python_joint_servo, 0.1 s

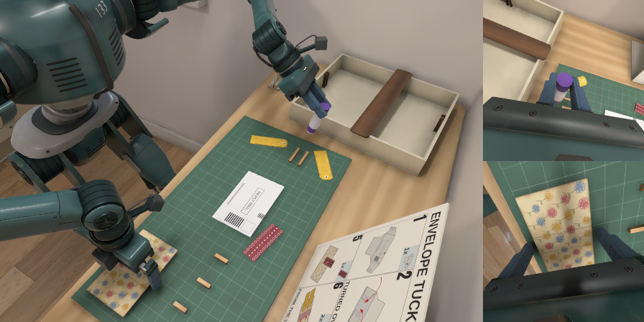R joints 106 54 -124 119 -92 67 -28, 389 -233 28, 1 0 -100, 100 0 1, 110. L joints 88 62 -92 117 -135 67 -109, 551 275 143, 71 7 -70, 10 -99 0, 23. Torso joints 335. Base. Camera 727 -378 665, -36 57 -74, 85 53 0
right.servo_j([1.849, 0.939, -2.167, 2.071, -1.607, 1.163, -0.481])
right.gripper.move(0.110)
left.servo_j([1.532, 1.082, -1.600, 2.036, -2.360, 1.170, -1.908])
left.gripper.move(0.023)
torso.move(0.335)
base.move(0.000, 0.000, 0.000)

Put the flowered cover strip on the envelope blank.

right.servo_j([1.849, 0.938, -2.168, 2.071, -1.607, 1.163, -0.481])
right.gripper.move(0.091)
left.gripper.move(0.000)
